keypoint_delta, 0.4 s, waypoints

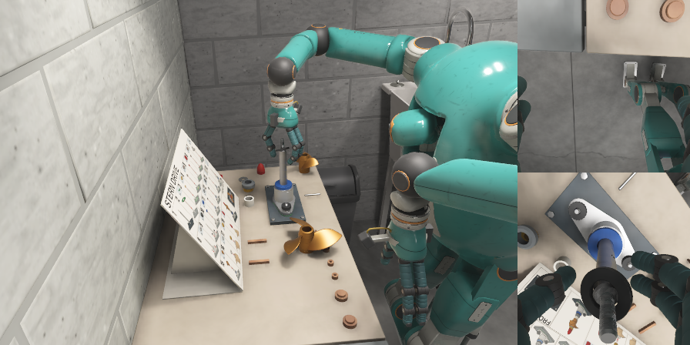R 42 490 1005, -1 100 -1, 79 0 -61, 48, tips 0 -33 146, 12 32 147, -12 32 147. L 231 546 547, 0 100 0, -5 0 100, 126, tips 0 75 145, 12 -74 147, -12 -74 147. Base. Camera 1453, -3 47 88, 100 5 0

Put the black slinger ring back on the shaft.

R499446497483499473517499527t500500500i500500500m500500500 L500500500 B500500500
